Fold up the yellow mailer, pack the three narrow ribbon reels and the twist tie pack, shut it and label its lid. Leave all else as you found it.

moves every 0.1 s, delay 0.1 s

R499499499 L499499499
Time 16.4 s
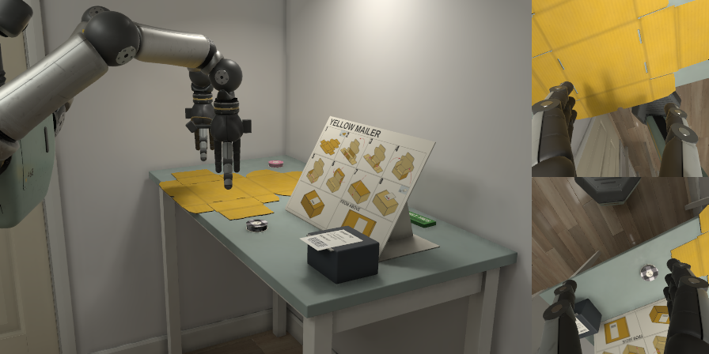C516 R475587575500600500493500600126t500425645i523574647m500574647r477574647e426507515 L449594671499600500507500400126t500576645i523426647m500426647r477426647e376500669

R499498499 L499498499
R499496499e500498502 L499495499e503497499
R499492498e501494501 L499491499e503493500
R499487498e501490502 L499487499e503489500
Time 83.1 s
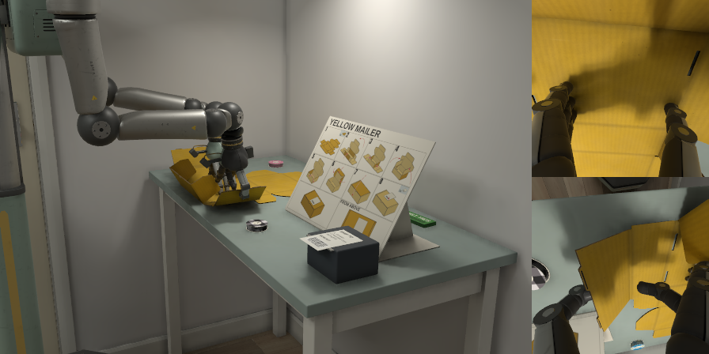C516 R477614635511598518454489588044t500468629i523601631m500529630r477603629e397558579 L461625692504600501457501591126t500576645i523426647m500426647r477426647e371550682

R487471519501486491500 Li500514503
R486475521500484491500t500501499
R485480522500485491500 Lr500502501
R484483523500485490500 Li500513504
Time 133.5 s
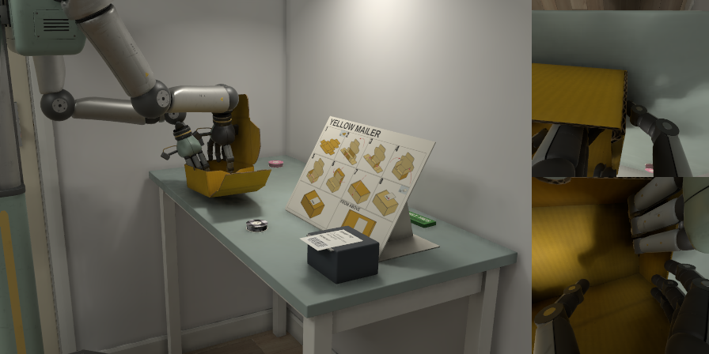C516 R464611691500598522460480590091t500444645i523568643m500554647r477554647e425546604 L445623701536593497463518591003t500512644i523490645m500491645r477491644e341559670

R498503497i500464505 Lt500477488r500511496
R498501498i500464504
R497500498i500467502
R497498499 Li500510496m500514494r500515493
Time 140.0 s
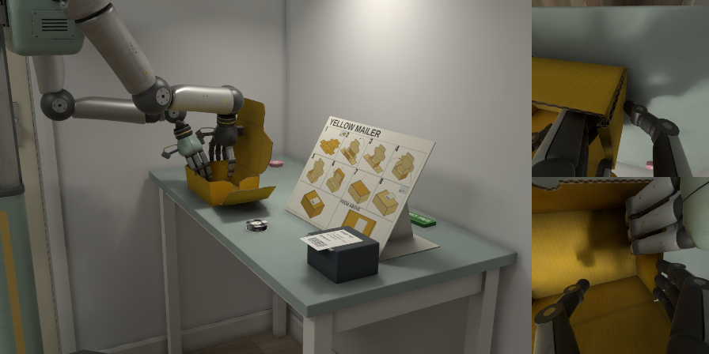C516 R464611691492597524461475588095t500444645i523558646m500557646r477556646e426544607 L446621701537593497463518591007t500513644i523488647m500488647r477488646e342559671

R498519491i500470501m500473501r500477501 Lt500501500i500499500m500499500r500499500
Ri500470501 Lt500502500i500498500m500499500r500499500
Rr500480500 Lt500504500i500496500m500496500r500496500
Ri500473500 L501500500500500500500t500508500i500492500m500492500r500492500
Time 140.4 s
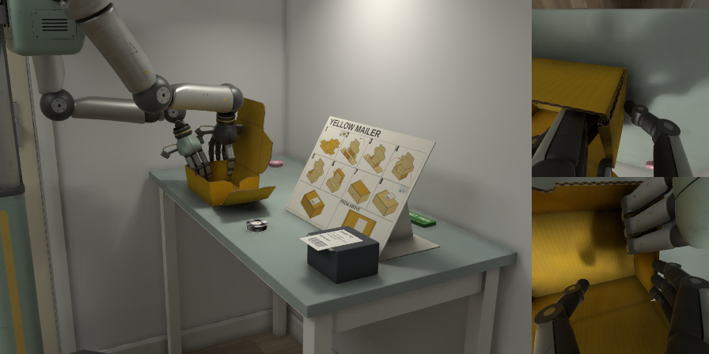C516 R463611692492597523460476589091t500444645i523553647m500553647r477552647e426543608 L446621701537593497463518591010t500515644i523486646m500487647r477486646e341559670

Rm500478500r500482500 Lt500511500i500490500m500489500r500489500
Ri500475500r500484500
Ri500477500m500482500r500487500 Li500495500
Ri500478500m500483500r500489501
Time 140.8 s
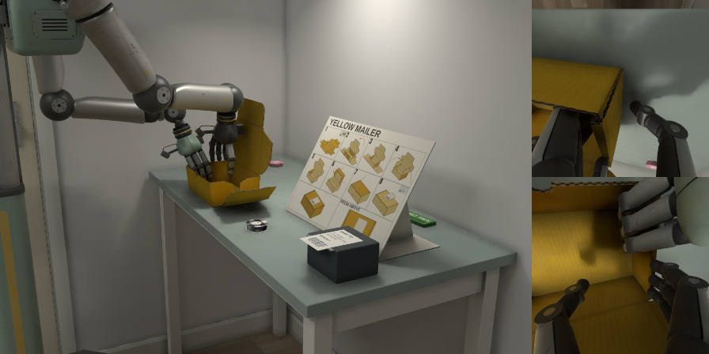C516 R464610692493597522461477589087t500444645i523550647m500549647r477548647e426543608 L446621701537593497463518591031t500525644i523476647m500476647r477476646e341559670

Ri500479500m500484500r500490501
Ri500480500m500485501r500491501 Li500499500
Rm500486501r500492501
Ri500481500m500487501r500493501
Ri500482501m500487501r500494501
Rm500488501r500495501 L502502500
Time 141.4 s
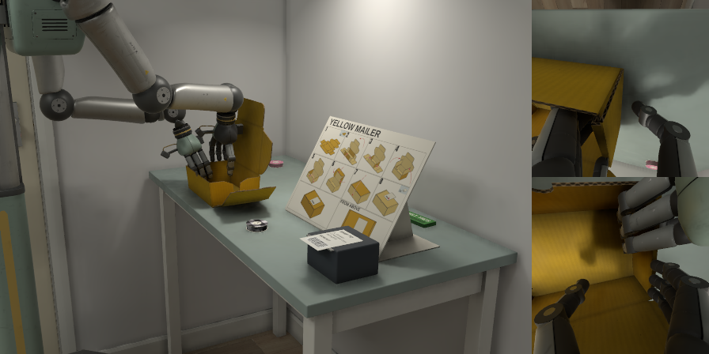C516 R464610692493597522461477589088t500444645i523551647m500550647r477549647e426543608 L446621701537593497463518591033t500526644i523475647m500475647r477475646e341559670

Ri500482501m500488501r500495501 L503502501
Ri500482501m500489501r500496501 L503502501
Rr500496501
Ri500482501m500489501r500496501
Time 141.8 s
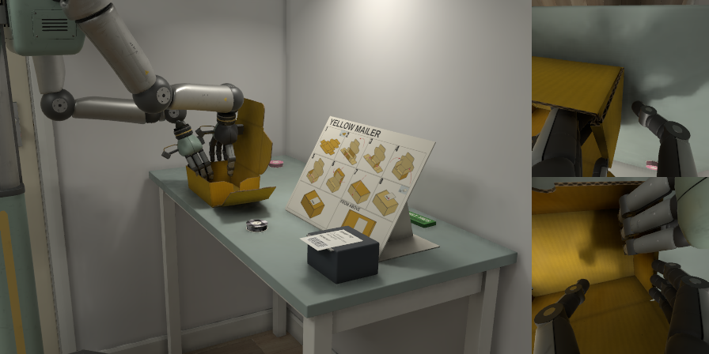C516 R464611691493597522461477589090t500445645i523553647m500552647r477551647e426543608 L446621701537593497463518591033t500526644i523475647m500475647r477475646e342559671

Rr500496501
Rm500489501r500497501 L498493499501500498500
L492477498502499495500
Rr500497501 L487464497503498493500
Ri500481501 L485458496504498492500
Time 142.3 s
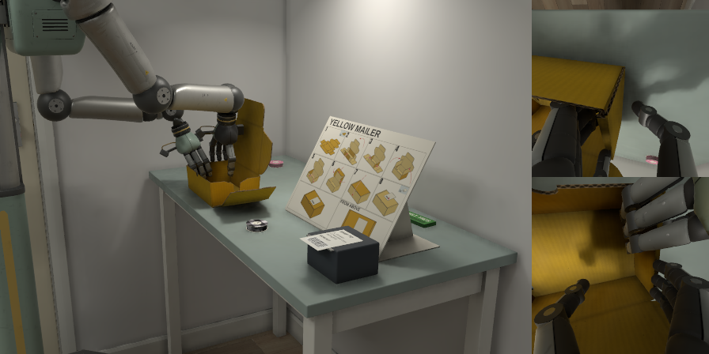C516 R464611691493597522461477589091t500445645i523554647m500553646r477552647e426544607 L444615700541591499463518591033t500526644i523475647m500475647r477475646e335559667

Rm500489502r500497502 L480464493503499493500
Rr500498502 L471477489502499496500e466494476
L466491486e463492479
Rr500497501 L465500484e462491486
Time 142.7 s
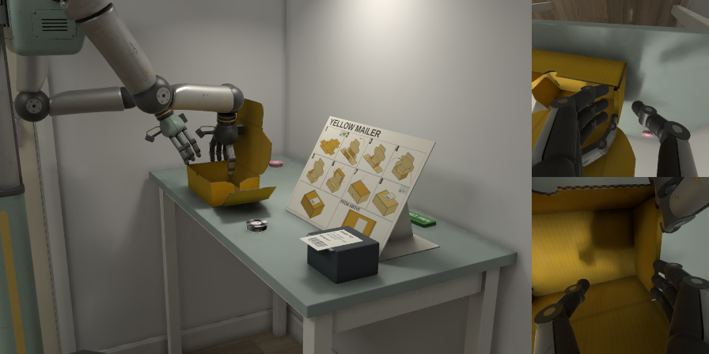C516 R464611691493597522461477589091t500445645i523555647m500554647r477553647e426544607 L435602697549587504463517591033t500526644i523475647m500475647r477475646e324557661

Rr500497501 L470510486499501501500e467492494
L484522492499501502500e482496502
Ri500480501 L496527497499501503500e495500506
Ri500479500m500488501 L502525500499500503500e503502507
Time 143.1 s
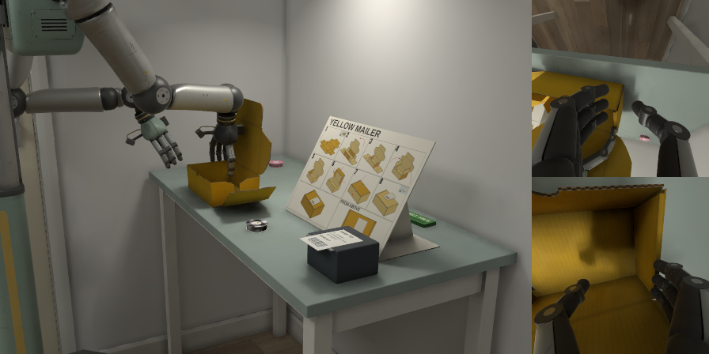C516 R464611691493597522461477589092t500445645i523555647m500554647r477554647e426544607 L422606691548588503463517591033t500526644i523475647m500475647r477475646e311554658

L506519502499500502500e507503507
Rr500498500 L510512503
L511505504
L508502504
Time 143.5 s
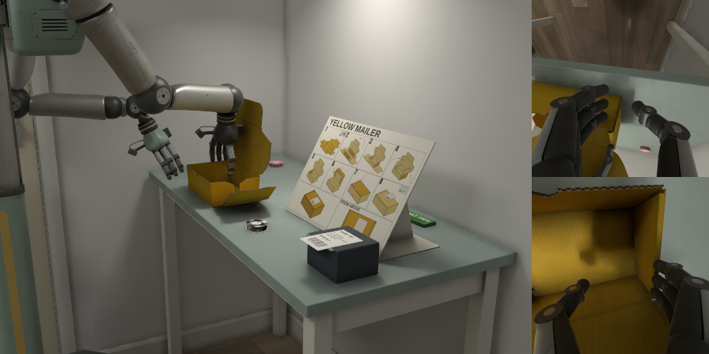C516 R464611691493597522461477589091t500445645i523555646m500554646r477553647e426544607 L424614691546589502463517591033t500526644i523475647m500475647r477475646e313555661

Rm500489502 L505501503
Ri500479501 L505500502
L504500502
L502501501
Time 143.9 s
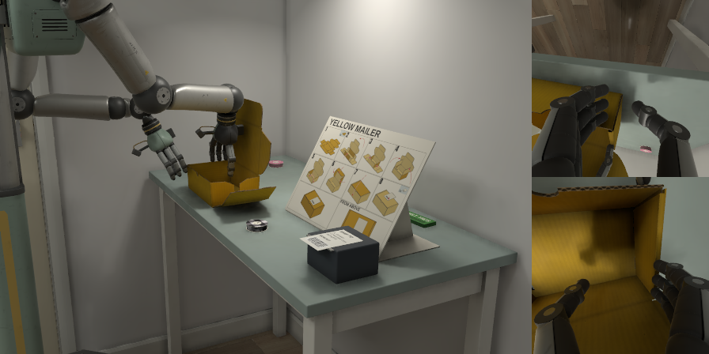C516 R464611691493597522461477589092t500445645i523555646m500554646r477553646e426544607 L427614692546589502463517591033t500526644i523475647m500475647r477475646e316556662

Ri500478501r500499501
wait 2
Rm500489503
hold
Ri500477501 L501501502
Rm500488503
hold
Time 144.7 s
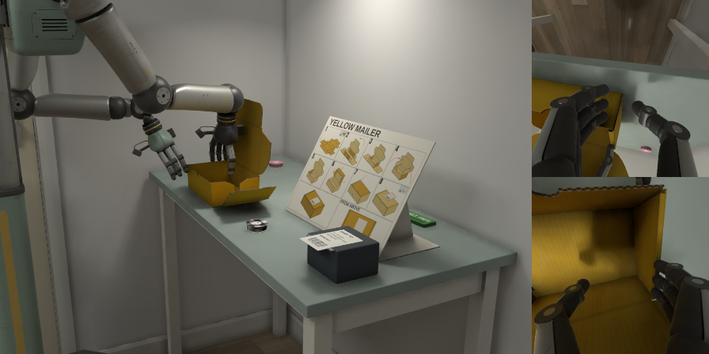C516 R464611691493597522461477589092t500445645i523555646m500555646r477554647e426544607 L427614692546589502463517591033t500526644i523475647m500475647r477475646e316556662

Ri500476501
hold
R496520494
R496516495491500496500
R496511495492500494500i500475501
R496505496493500492500
R496502496494500492500r500501500 Lt500501501
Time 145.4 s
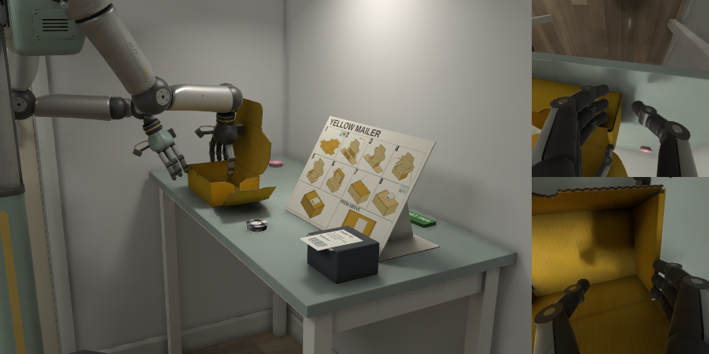C516 R464610691495597522461478590091t500445645i523554647m500553647r477553647e425544607 L427614693545589502463517591033t500526644i523475647m500475647r477475646e316556662

R497502495494500494500 Le498500513
Ri500481500m500494500 Le494501529
Ri500483500m500497500 L500499501r500502501e493500538
Ri500485500m500500499 Le495499540
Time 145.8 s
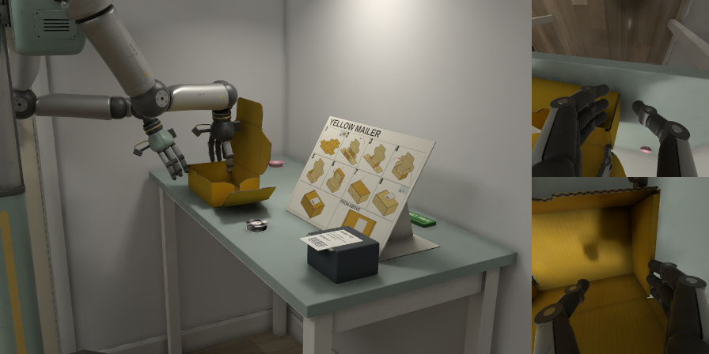C516 R464609691501598519461482591084t500444645i523548648m500546649r477553647e424546606 L427614693545589501463517591034t500527645i523475647m500475647r477474646e314556667

Ri500486500m500501499 L501500501e497497540
Ri500488500m500503499 L501500501e498495542
Ri500489500m500506499 Lr500503499e500494543
Ri500490500m500507499 Le502493542
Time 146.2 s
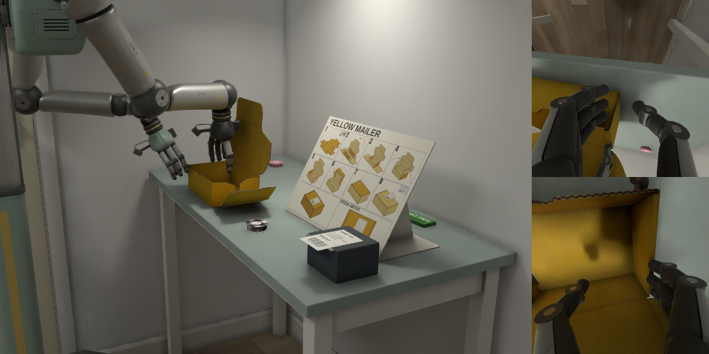C516 R464609691501598518461483591085t500444645i523548647m500547648r477554647e424545606 L427614693545589501463517591034t500527645i523475647m500475647r477474648e312555685

R499499495i500490500 L500488500e503494527
R498488496498499498500i500491500 L498469499
R501484485501500496500i500494500 L504462495499499501500
R506487465505500495500i500506500 L513467490498499503500r500500499
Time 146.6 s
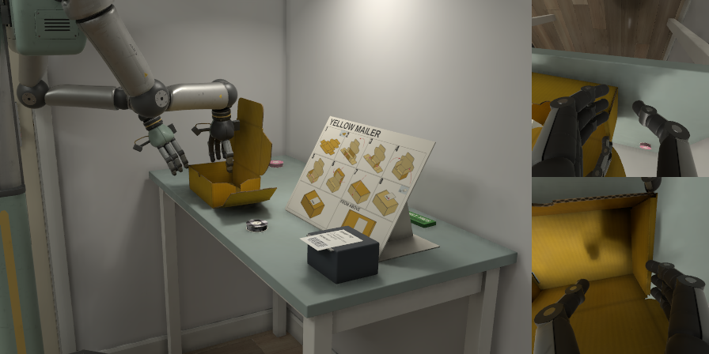C516 R464607690501599517461485591091t500444645i523542647m500553647r477554647e423546606 L427609693545589501463518591034t500527645i523475647m500475647r477476647e312553695

R510494450508500494500i500511500 L528478486496500505500r500499500
R513496446509501494500i500511500 L543490482494500507500r500498500
R513496448506501494500i500508499e481515458 L550498482494500508500
R514494449503501493500i500504499 L552501485494500509500
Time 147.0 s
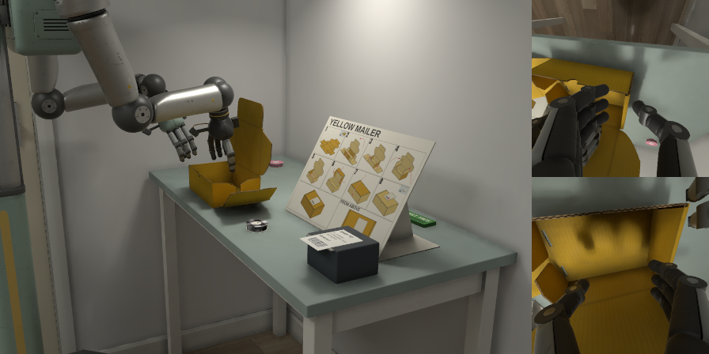C516 R468603670511595528460478589092t500444645i523551647m500554647r477554647e412555586 L440599687538592496461521590034t500527645i523475647m500475647r477476646e345558673

R513491452499501493500 L545509491497501510500
R513488452495501492500 L539517498500502511500
R513487453494501492500e483504489 L529526504502501512500
R514487454494501492500e482504489 L520531504504501513500
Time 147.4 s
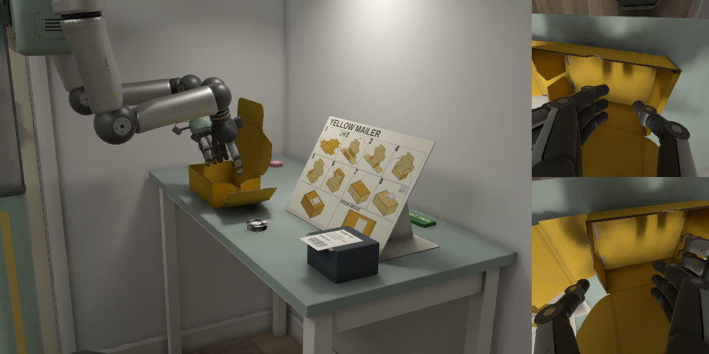C516 R473599651520594527459483590091t500445645i523554647m500554647r477554647e407557579 L457603684525596492459518590034t500527645i523475647m500475647r477475646e363554677

R510490465495501494500e489502491 L510535503505501513500
R504495483e497501495 L503538501506501513500
L499532501505500509500
L498520502
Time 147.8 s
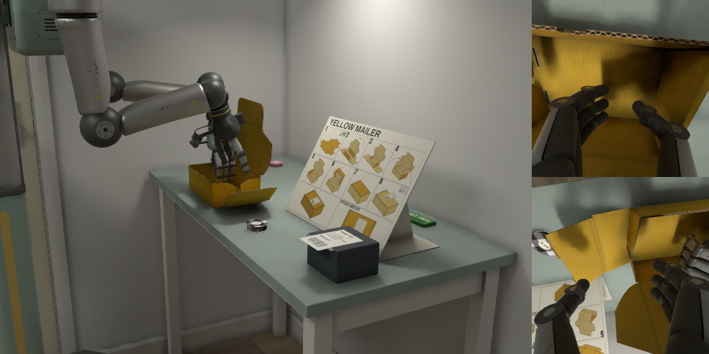C516 R478596637528594521459492591091t500444645i523554647m500554647r477554647e400558575 L464620685503600500458502591034t500527645i523475647m500475647r477475646e379545689

L498512501500500500500
L497510500
L498508500
hold
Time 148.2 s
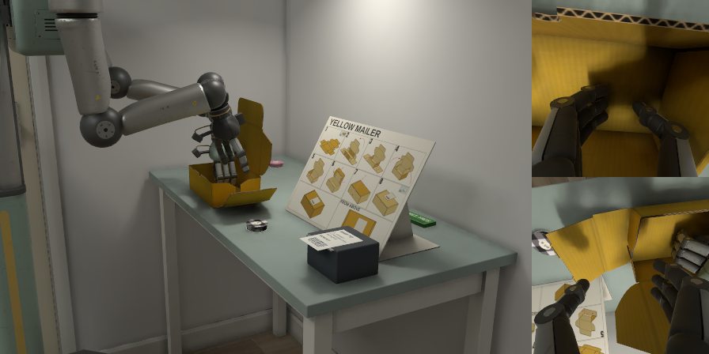C516 R477595637528594520459493591091t500444645i523554647m500554647r477554647e401558575 L464624685502600501458500591034t500527645i523475646m500475646r477475646e380544690

hold
R501500501
Lt500499500
hold
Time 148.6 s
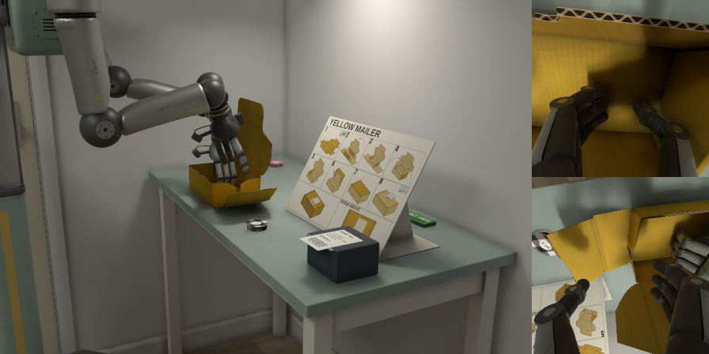C516 R478596637528594520459493591091t500444645i523554647m500554647r477554647e401558575 L464624685502600501458500591034t500527645i523475646m500475646r477475646e380544690

Re495501495 Lr500500501
Re491501493 Li500500501
Re490502492
Re492502492
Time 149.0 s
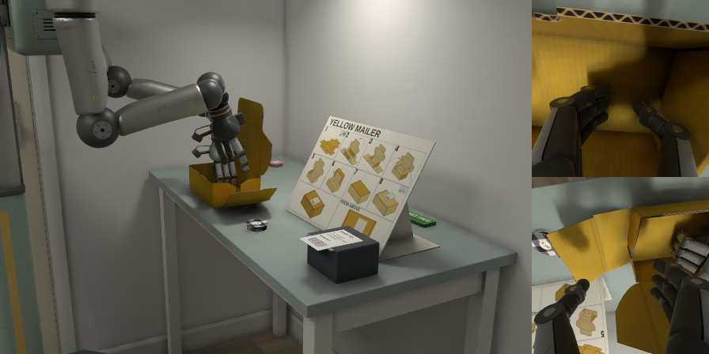C516 R478596637528594520459493591091t500444645i523554647m500554647r477554647e398559574 L464624685502600501458500591034t500527645i523475646m500475646r477475646e380544690

Re494501492 Lt500498500m500499501r500499501
Re493501491
Re491501490
Re489501489 Li500499501
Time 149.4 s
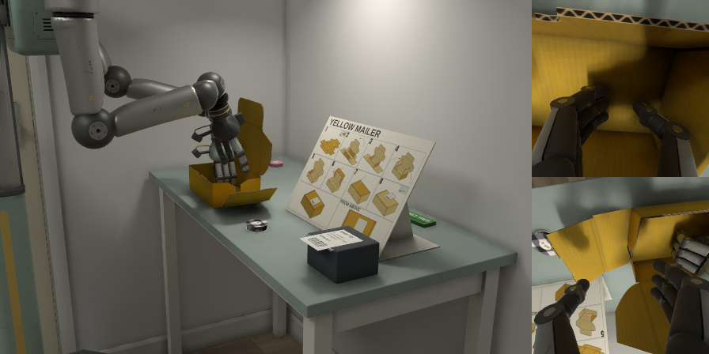C516 R477596637528594520459493591091t500444645i523554647m500554647r477554647e397559573 L464624685502600501458500591034t500527645i523475646m500476646r477476646e380544690

R501500498e486501488
R507501483498500501500e480501493
R513503462497500502500e479501503 L497508500m500498501r500498501
R517504452497500502500e486500513 Lt500497500
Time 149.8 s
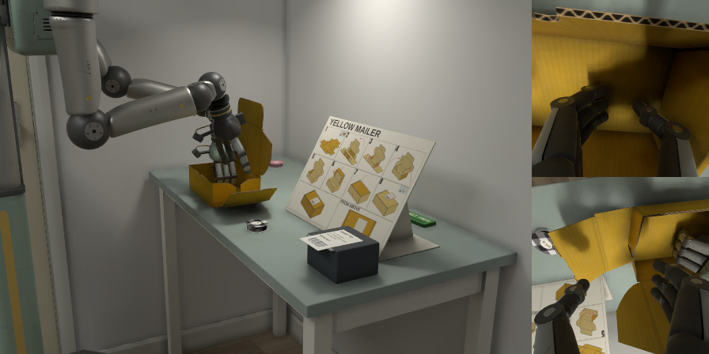C516 R479596634527594519459493591091t500444645i523554646m500554647r477554647e393559572 L464624685502600501458500591034t500527645i523475647m500476647r477476647e380544690

R518504453496500502500e495499515
R518504453496500502500e501499514
R518505452496500502500e506500513
R517505454496500502500e511500509 Li500499501
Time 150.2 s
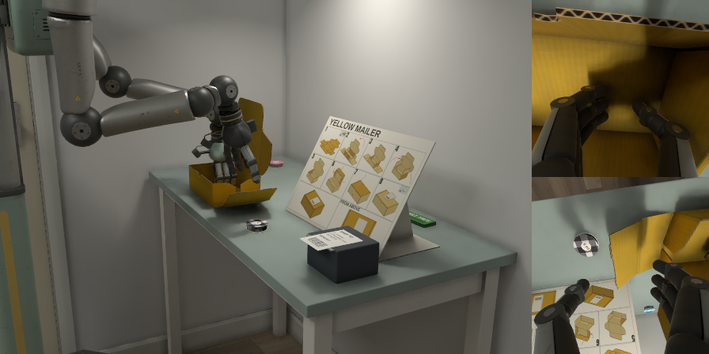C516 R486598613524596515459496591091t500444645i523554646m500554647r477554647e389558579 L464624685502600501458500591034t500527645i523475647m500475647r477475647e380544690

R516506457495500502500e515500503
R512515469495501504500e516501494
R506525484496501506500e514502486
R502531495496500506500e513501482 Lm500498501
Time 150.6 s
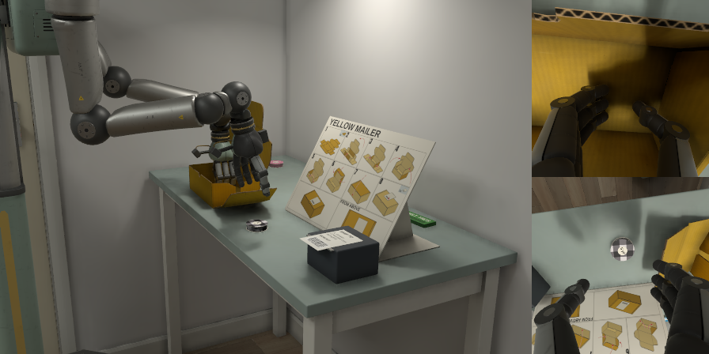C516 R492603595518598509459499591091t500444645i523554646m500554647r477554647e396559580 L464624685502600501458500591034t500527645i523475647m500475647r477475647e380544690

R500532501497500506500e513500483
R497522507498500503500 Lr500497501
R494507514500500500500
R490494518501500497500 Li500498501
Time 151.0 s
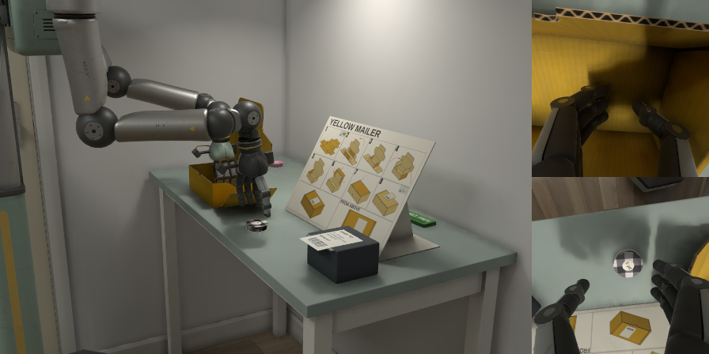C516 R492614596512599505459500591091t500444645i523554646m500554647r477554647e398559574 L464624685502600501459500591034t500527645i523475647m500475647r477475647e380544690

R489486521502500496500 Lm500497501
R488481523502500496500
R488479524502500495500 Lr500497500
R488481525502500496500
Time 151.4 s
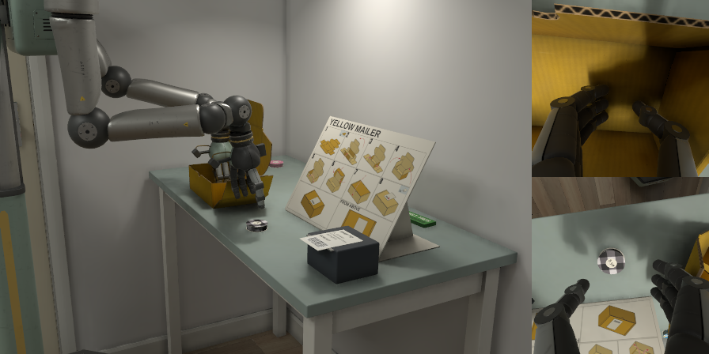C516 R488609604517598507459500591091t500444645i523554646m500554647r477554647e394559574 L464624685502600501459500591034t500527645i523475647m500475647r477475647e380544690

R488486525502500497500
R488491526 Lm500497500
R487494526501500499500
R489495523 Li500499500
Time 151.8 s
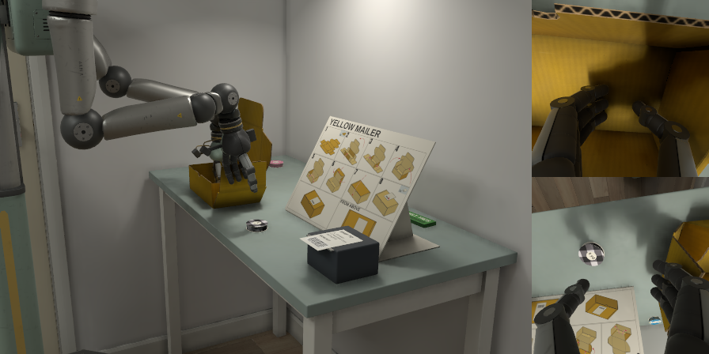C516 R482603616522597510459500591091t500444645i523554646m500554647r477554647e391559571 L464624686502600501458500591034t500527645i523475647m500475646r477474646e381544690

R490497520 Lr500500501
R491497519500500499500 L497508499500500500500m500499501
R491496519 Li500499501
R492497519
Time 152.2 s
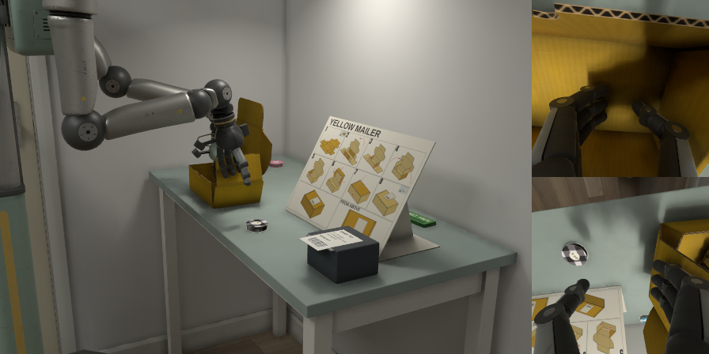C516 R479601624523597510460500591091t500444645i523553647m500554647r477554647e393559569 L464624685502600501459500591035t500527645i523475646m500474646r477474646e380544690

R491499519t500502500i500499500m500499500 Lr500501501
R492502517m500500499 Lm500499501
R494504513500500501500t500508500i500497500m500497500r500498500
R496505510500500502500t500517500i500493500m500492500r500492500
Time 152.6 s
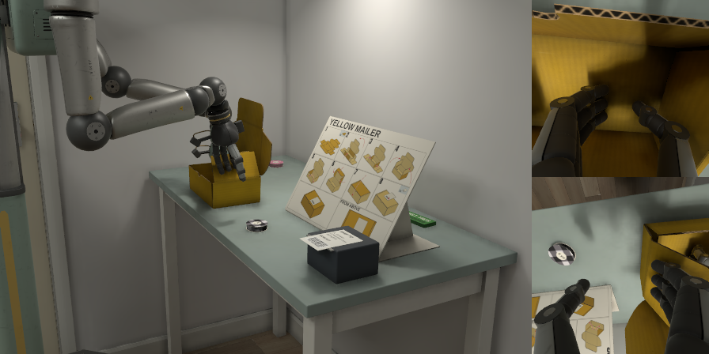C516 R475601633523597510460500591090t500446645i523551647m500553646r477554647e397559568 L464624685502600501459500591034t500527645i523475647m500474647r477474647e380544690

R497505507499499502500t500522499i500490500m500489501r500489500
R498505506499500503500t500525497i500488500m500486500r500486500 L497508500m500499501
R498505506498500504500t500522496i500489499m500487499r500487499 Lr500501500
R499505506498500503500t500487500i500506500m500503499r500502499
